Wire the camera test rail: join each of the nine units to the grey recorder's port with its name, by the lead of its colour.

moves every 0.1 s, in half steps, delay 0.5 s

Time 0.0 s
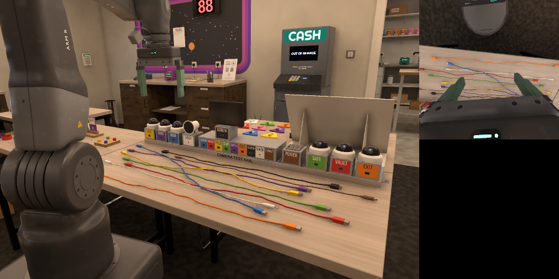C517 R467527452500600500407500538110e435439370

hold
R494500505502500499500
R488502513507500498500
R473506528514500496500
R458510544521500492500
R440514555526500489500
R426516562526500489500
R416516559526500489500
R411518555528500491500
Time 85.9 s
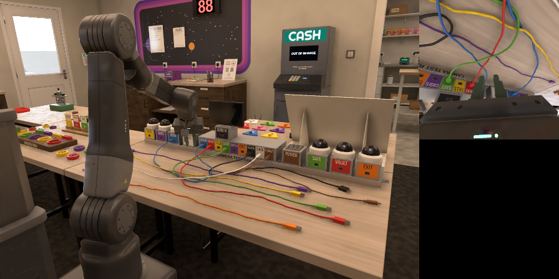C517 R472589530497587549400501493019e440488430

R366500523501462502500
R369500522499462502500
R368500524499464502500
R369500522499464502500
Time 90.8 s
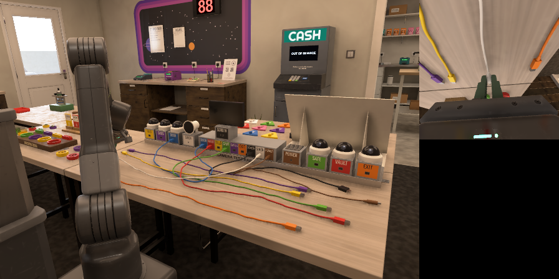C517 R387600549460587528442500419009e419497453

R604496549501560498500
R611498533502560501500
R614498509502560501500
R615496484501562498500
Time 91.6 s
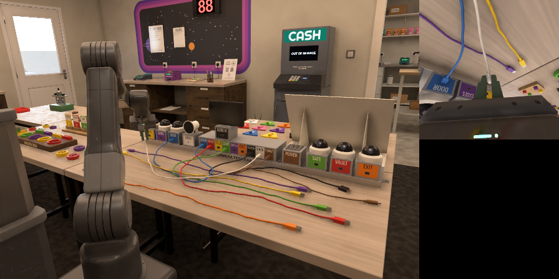C517 R427594573494587549401499489009e426501462

R582526499500538500500
R557528519500524500500
R533522522
R518512516
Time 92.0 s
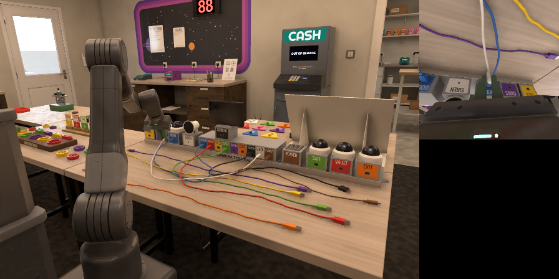C517 R450594566516587547406500533009e431499458

R507504506
hold
hold
hold
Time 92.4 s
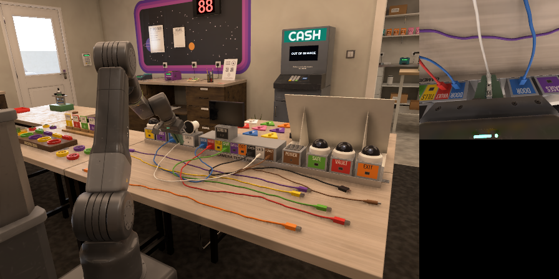C517 R466600567527587541416500555009e434503465

hold
hold
R498496499
hold
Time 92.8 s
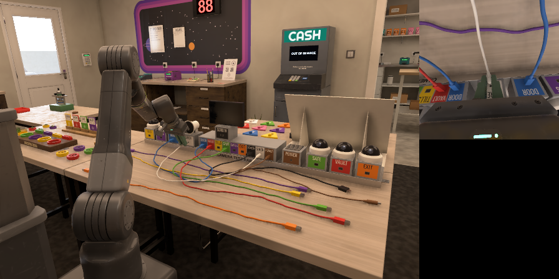C517 R467601568527587542416500555009e435504466

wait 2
R504498501
R505498504
R507500506
R507500506
R507498506
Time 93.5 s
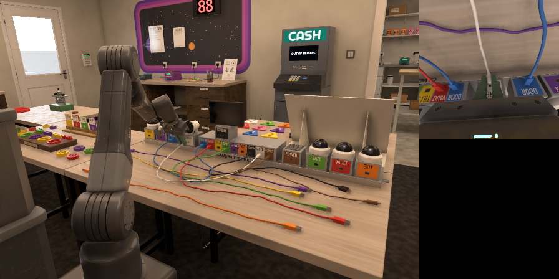C517 R467601568527587542416500555009e435504466

R508498509
R509500511
R511498512
R509498511
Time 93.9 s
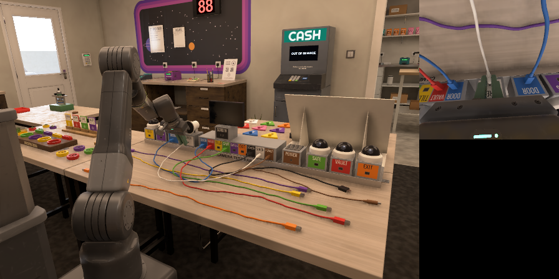C517 R468601570527587542416500555009e435505467

R511498514
R513498519
R513498519
hold
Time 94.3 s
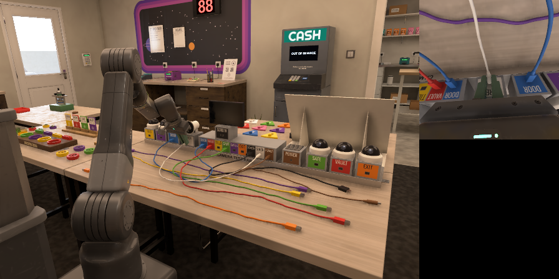C517 R469601572527587541416500555009e436506469

hold
R506500508
R503500503
R502500499
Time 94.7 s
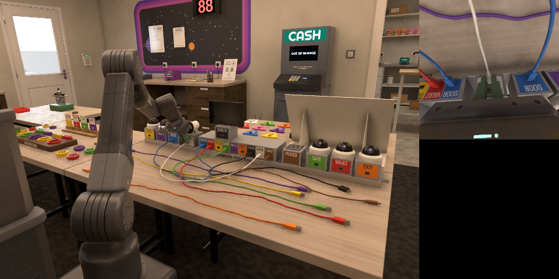C517 R470601573526588540416500555009e436507470

R501498496
hold
R501498496501502498500
hold
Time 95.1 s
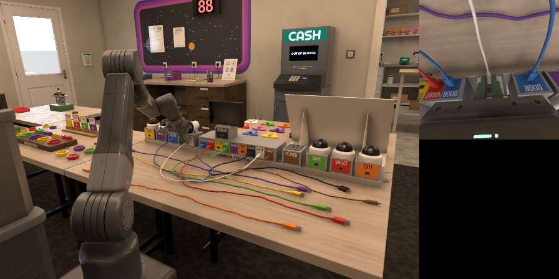C517 R470601573526588541416500555009e436507470

hold
R501498496500500500510
hold
hold
